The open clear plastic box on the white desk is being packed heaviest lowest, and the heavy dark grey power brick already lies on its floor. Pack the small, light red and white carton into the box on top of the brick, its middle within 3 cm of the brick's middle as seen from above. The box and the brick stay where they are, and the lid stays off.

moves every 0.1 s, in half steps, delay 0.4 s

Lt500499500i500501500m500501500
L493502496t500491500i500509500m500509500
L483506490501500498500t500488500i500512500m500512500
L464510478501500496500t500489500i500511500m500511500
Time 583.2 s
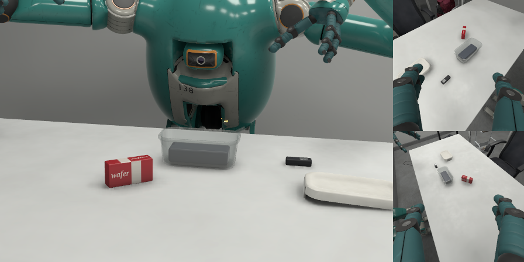C516 R414518542562567460443504418126t500425646i512574647m488574647e372526623 L555540536441568456444505583126t500575645i512426647m488426647e640544595

L443514467503500495500t500492500i500511500m500511500
L432518459502502493500t500493500i500511500m500511500e463472431
L431520455502502493500t500494500i500511500m500511500e444510415
L427522454502502493500t500494500i500504500m500504500
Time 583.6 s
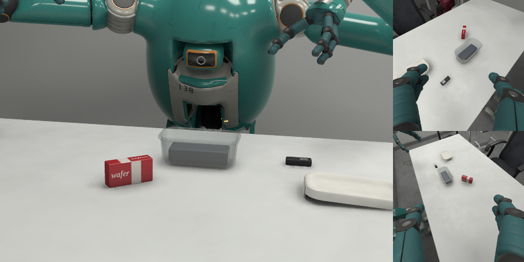C516 R414518542562567460443504418126t500425646i512574647m488574647e372526623 L553541534442569457444505583112t500565646i512436647m488436647e640542594

L423524453504500491500t500494500i500504500m500504500
L416524452503502489500t500497500i500500499m500500499
L414526451503502489500t500496501i500507500m500507500
L416528448504502491500t500499500i500502500m500502500
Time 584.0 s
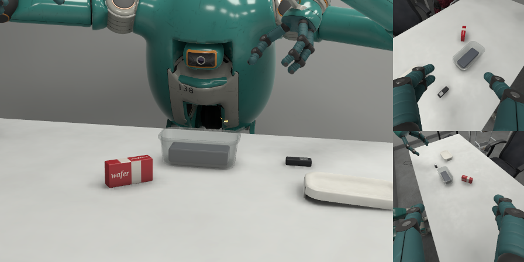C516 R414518542562567460443504418126t500425646i512574647m488574647e372526623 L538545525445573459445505584091t500557646i512448647m488448647e632536580

L416530450504502491500i500502500m500502500
L416532450503502489500t500488499i500509500m500509500
L418532450503500489500t500498499i500499500m500499500
L416534448504500491500
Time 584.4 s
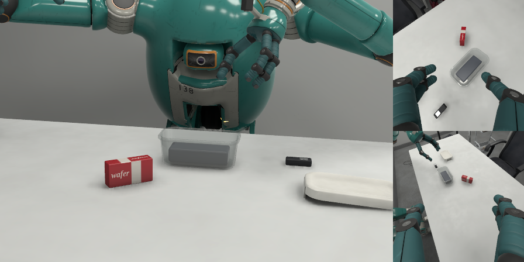C516 R414518542562567460443504418126t500425646i512574647m488574647e372526623 L520551514451578463447507585083t500552646i512452647m488452647e613540562

L418538450504502491500
L420542451504502491500t500502500
L423548453502500491500
L428552456502500493500
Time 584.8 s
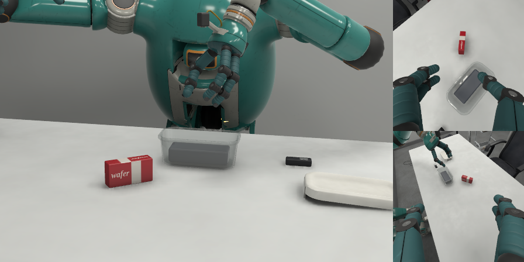C516 R414518542562567460443504418126t500425646i512574647m488574647e372526623 L501558504457584466449508586074t500546646i512455647m488455647e592540551

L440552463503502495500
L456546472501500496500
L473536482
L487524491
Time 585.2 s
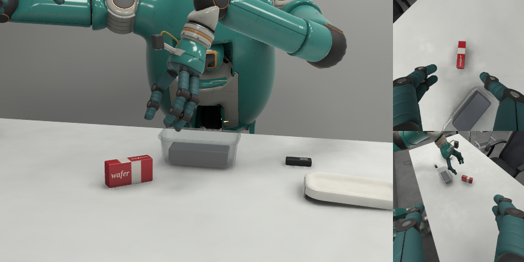C516 R414518542562567460443504418126t500425646i512574647m488574647e372526623 L484568494463588470451509587081t500550645i512452647m488452647e570539547

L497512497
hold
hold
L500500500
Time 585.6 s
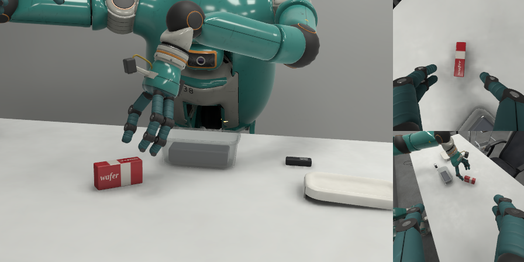C516 R414518542562567460443504418126t500425646i512574647m488574647e372526623 L475577489466589471451510587081t500550645i512452647m488452647e556539547

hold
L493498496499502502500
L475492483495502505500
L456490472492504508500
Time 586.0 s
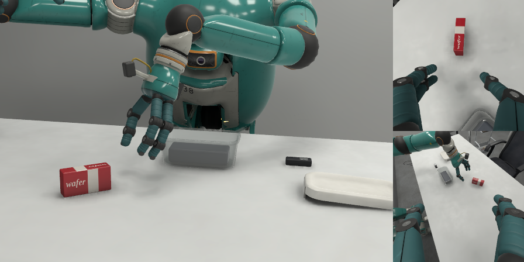C516 R414518542562567460443504418126t500425646i512574647m488574647e372526623 L475578488465589471451510587081t500550645i512452647m488452647e556540548

L451500469490504509500
L456508472490502509500
L471512480494502508500
L483512490
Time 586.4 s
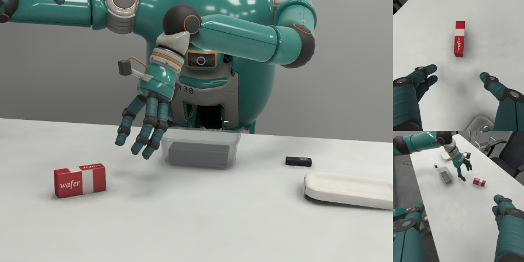C516 R414518542562567460443504418126t500425646i512574647m488574647e372526623 L471577486463587469452510587081t500550645i512452647m488452647e554540548

hold
L498502500498500500500
hold
hold
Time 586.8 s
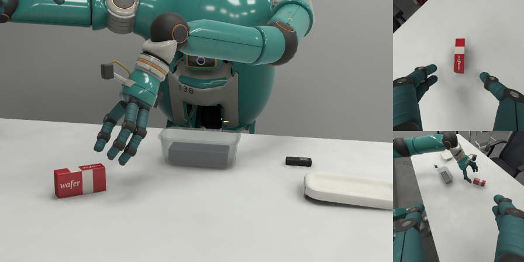C516 R414518542562567460443504418126t500425646i512574647m488574647e372526623 L463579481457583466453512588081t500550645i512452647m488452647e545539550

L500498500
R500498500
Re501504494 L500496500e500508498
R500498500e502512489 Le501516496
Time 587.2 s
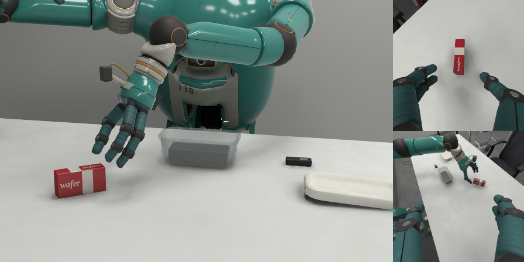C516 R414518542562567460443504418126t500425646i512574647m488574647e372526623 L463579481457583465453513588081t500550645i512452647m488452647e544539550

Re503516487 Le502518493
Re503516485 Le504516491
Re504518483 Le504520491
Re505522480 Le502522489
Re505522478 Le502520491
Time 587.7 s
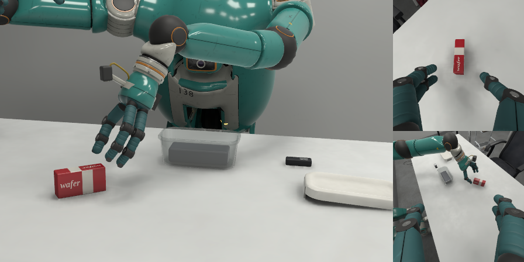C516 R414518542562567460443504418126t500425646i512574647m488574647e373527622 L463579481457583465453512588081t500550645i512452647m488452647e544541549

R500500500e505520478 L500500500e502518491
R500500500e505518480 Le500518492
Re504516483 Le500516492
R500502500e505514486 L500502500e501512494
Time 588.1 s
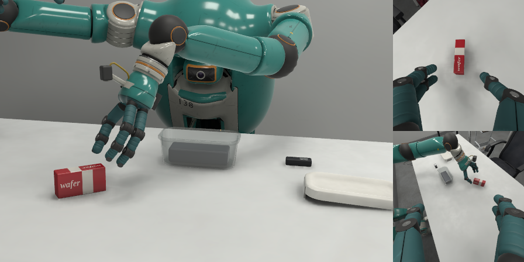C516 R414518542562567460443504418126t500425646i512574647m488574647e373531618 L463579481457583465453513588081t500550645i512452647m488452647e545545547

Re502510491 Le499508496
hold
hold
hold
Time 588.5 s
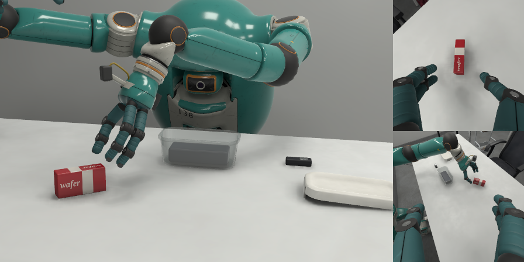C516 R414518542562567460443504418126t500425646i512574647m488574647e375535614 L463579480457583465453513588081t500550645i512452647m488452647e545549545

R500502498
hold
hold
hold
hold
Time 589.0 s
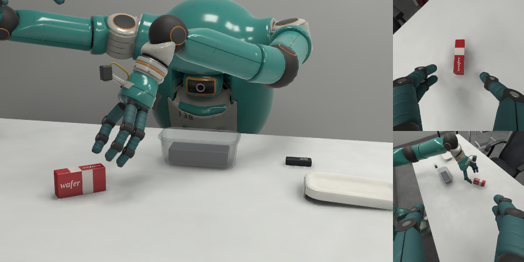C516 R414518542562567460443504418126t500425646i512574647m488574647e375536613 L463579481457583465453513588081t500550645i512452647m488452647e545550545

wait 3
L487504491493502506500
L475508481488504511500
L477512483490502511500
L485508489494502508500
hold
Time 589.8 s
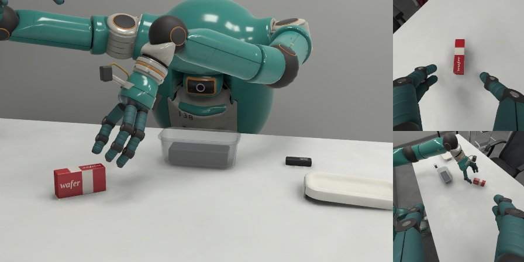C516 R414518542562567460443504418126t500425646i512574647m488574647e375536613 L463579480456583464453513588081t500550645i512452647m488452647e545550545

L498502500
L500502500
hold
Lt500495500i500504500m500504500
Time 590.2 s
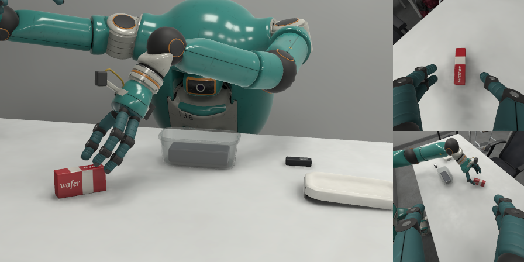C516 R414518542562567460443504418126t500425646i512574647m488574647e375536613 L458581477450577461454515588081t500550645i512452647m488452647e544553546

L498504499t500494500i500505500m500505500
L495508497
L493510498i500505500m500505500
L493508498i500505500m500505500
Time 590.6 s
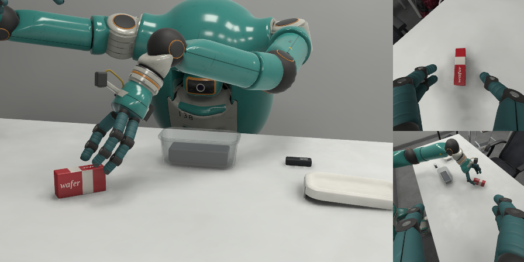C516 R414518542562567460443504418126t500425646i512574647m488574647e375536613 L458581477450577461454515588081t500550645i512452647m488452647e544553546

L495508495t500497500i500505500m500505500
L493508496t500496500i500505500m500505500
L493510498t500495500i500505500m500505500
L493510498t500495500i500505500m500505500
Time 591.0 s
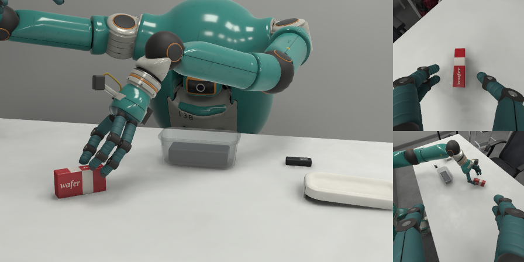C516 R414518542562567460443504418126t500425646i512574647m488574647e375536613 L457583477450577461455515588070t500544645i512457647m488457647e543554546

L495508497t500495500i500505500m500505500
L495508497t500495500i500505500m500505500
L493508496t500495500i500505500m500505500
L493508496t500495500i500505500m500505500
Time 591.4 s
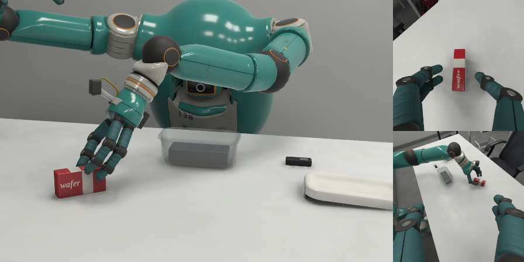C516 R414518542562567460443504418126t500425646i512574647m488574647e375536613 L456585476450577461455515588060t500540645i512463647m488463647e541554547

L493508498t500495500i500505500m500505500
L495508497t500495500i500505500m500505500
L495508497t500495500i500505500m500505500
L493508498t500495500i500505500m500505500
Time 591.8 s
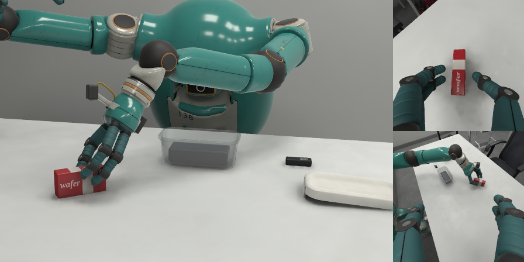C516 R414518542562567460443504418126t500425646i512574647m488574647e375536613 L454587475450577461455515588049t500534646i512468647m488468647e539554547

L495508497t500495500i500505500m500505500
L495504497t500495500i500505500m500505500
L500502498t500495500i500505500m500505500
Lt500495500i500505500m500505500
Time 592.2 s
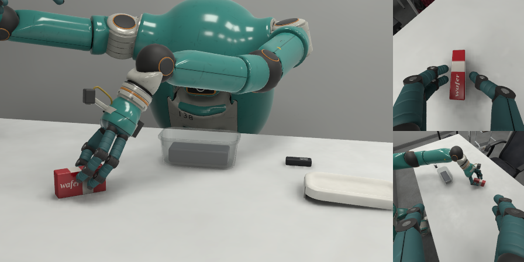C516 R414518542562567460443504418126t500425646i512574647m488574647e375536613 L453588475450577461454515588037t500528646i512474647m488474647e537554548

Lt500495500i500505500m500505500
Lt500495500i500506500m500505500
Lt500501500i500500499m500505500
Lt500497499i500503499m500502499
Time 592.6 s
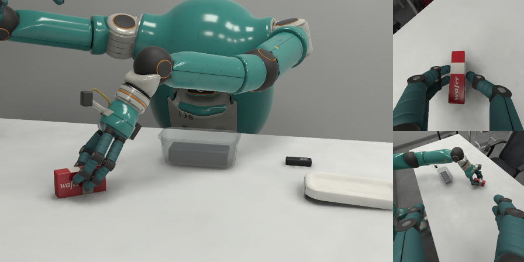C516 R414518542562567460443504418126t500425646i512574647m488574647e375536613 L452589474450577461455515588025t500522646i512480647m488480647e535553549

Lt500493497i500506498m500504498
Lt500488496i500509497m500506497
L500498500t500487495i500509497m500508497
L502490501t500488496i500509497
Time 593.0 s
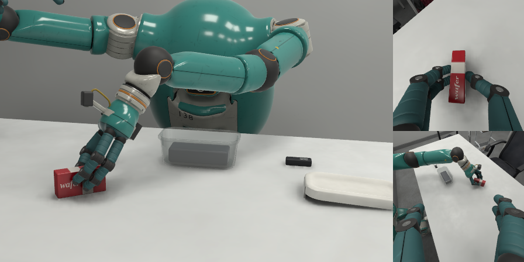C516 R414518542562567460443504418126t500425646i512574647m488574647e375536613 L453589474450577461455515588022t500521646i512481647m488484647e535554549

L508476506500504500500
L521460518498512500500
L538446530498520500500
L555442542500526500500
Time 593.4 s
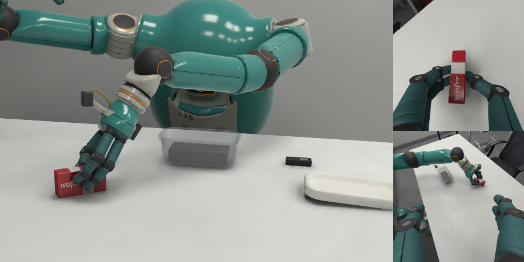C516 R414518542562567460443504418126t500425646i512574647m488574647e375536613 L453589474450577461455515588019t500519645i512482647m488484646e535554549

L566440550500528498500
L573444556500528498500
L576448560500528498500
L577454562500528498500e578504498
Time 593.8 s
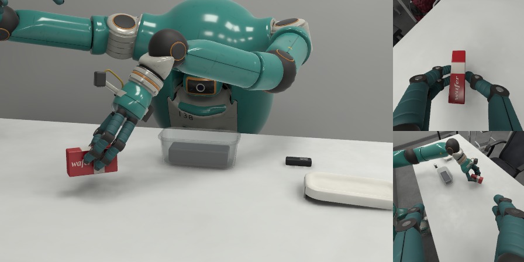C516 R414518542563567460443504418126t500425646i512574647m488574647e375536613 L459579479446577465464516592019t500519645i512482647m488484646e544553546

L579458561499528496500e575504503
L581464563503528495500
L581474563505526497500
L581496563506524501500
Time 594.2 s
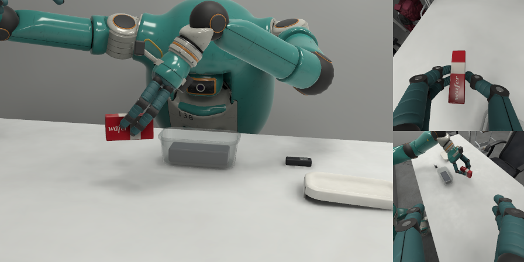C516 R414518542563567460443504418126t500425646i512574647m488574647e375536613 L474568491441577475483518597019t500519645i512482647m488484646e564553543

L581518561505524505500
L565534548503522505500
L548542536503516503500
L526538521502510501500
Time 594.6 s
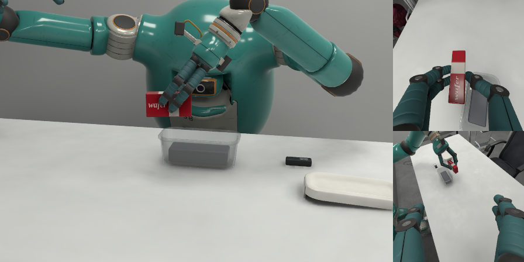C516 R414518542563567460443504418126t500425646i512574647m488574647e375537612 L492561505439578487502517598019t500519645i512482647m488484646e580554544

L510528508
hold
L500504500
hold
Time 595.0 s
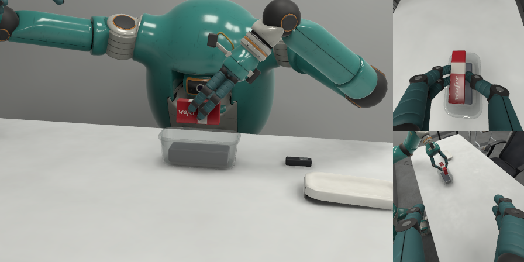C516 R414518542563567460443504418126t500425646i512574647m488574647e375537612 L505569515436577497514516598019t500519645i512482647m488484646e596562550

hold
L500506498
L498514499
L498522499
L498526499
L500526500500502500500
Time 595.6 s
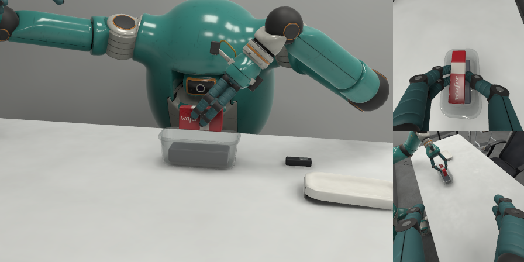C516 R414518542562567460443504418126t500425646i512574647m488574647e375537612 L505571515436577498516516598019t500519645i512482647m488484646e597564551

L500526500
L500520500
L500516500
L500510500
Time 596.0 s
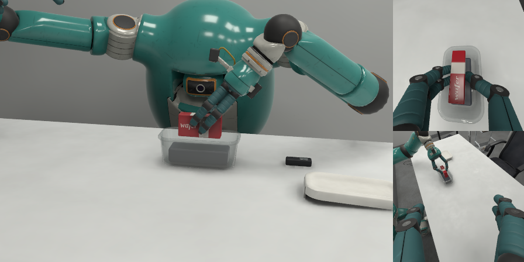C516 R414518542562567460443504418126t500425646i512574647m488574647e375537612 L505575515436577498516516598019t500519645i512482647m488484646e598566551

L500506500
L500506500
hold
hold
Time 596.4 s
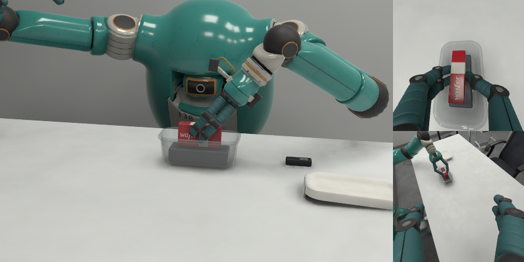C516 R414518542562567460443504418126t500425646i512574647m488574647e375537612 L505580515436577499517515597019t500519645i512482647m488484646e598568552

Lt500494498i500505499m500504499
L500504500t500501500i500501500m500501500
L500502500t500502500i500498500m500498500
L500500500t500503500i500497500m500497500
L500492500t500503500i500496500m500495500
L500482500t500507500i500492500m500489500
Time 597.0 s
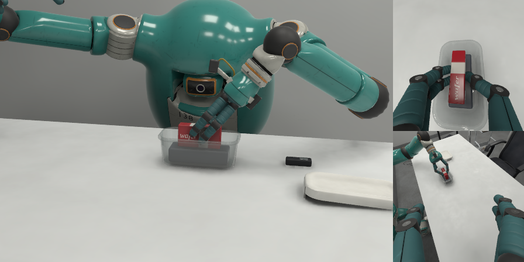C516 R414518542562567460443504418126t500425646i512574647m488574647e375537612 L505580515436576498516516597019t500519645i512482647m488484646e598569553

L500462500t500508500i500491500m500488500
L500444502m500491500
L504432509
L510426516496500501500
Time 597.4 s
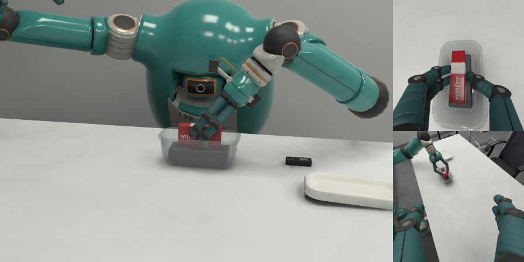C516 R414518542562567460443504418126t500425646i512574647m488574647e375537612 L505580515436577499517516597025t500523646i512479647m488482646e598568552

L517428529493500504500
L522434542489500507500
L526442549487500507500
L527452553489500507500
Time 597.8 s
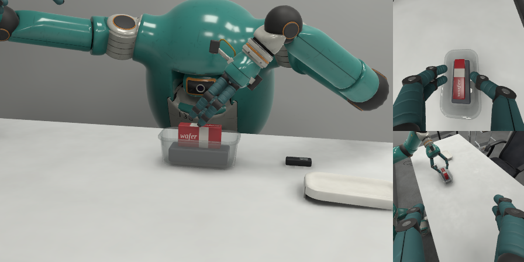C516 R414518542562567460443504418126t500425646i512574647m488574647e375537612 L505569516436577499517515597042t500530646i512471647m488471647e597562550

L522468542493500504500
L515482527497502503500
L507494511499502502500
L500498502
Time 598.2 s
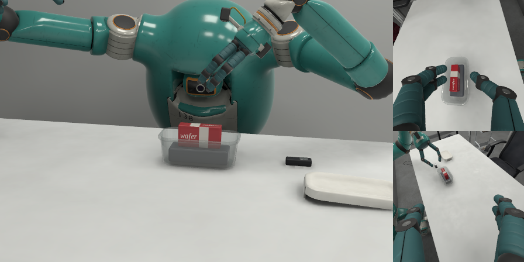C516 R414518542563567460443504418126t500425646i512574647m488574647e375537612 L510554524433574492515524596043t500531646i512470647m488470647e603557552

hold
hold
hold
hold
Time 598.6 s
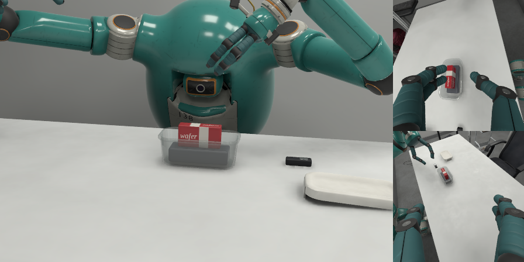C516 R414518542563567460443504418126t500425646i512574647m488574647e375537612 L513549530431571490515528595043t500531646i512470647m488470647e608555555

hold
hold
hold
hold
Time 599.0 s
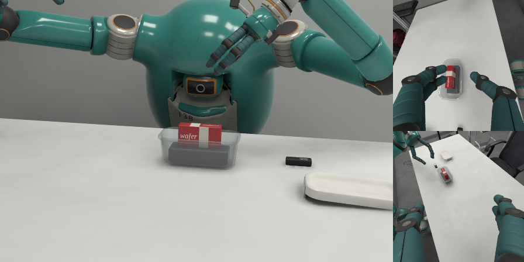C516 R414518542562567460443504418126t500425646i512574647m488574647e375537612 L513549530431571490515528595043t500531646i512470647m488470647e608555555

hold
hold
hold
hold
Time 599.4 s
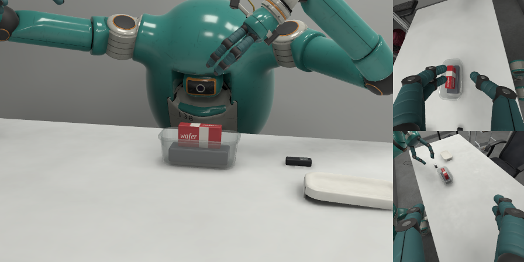C516 R414518542562567460443504418126t500425646i512574647m488574647e375537612 L513549530431571490515528595043t500531646i512470647m488470647e608555555

done
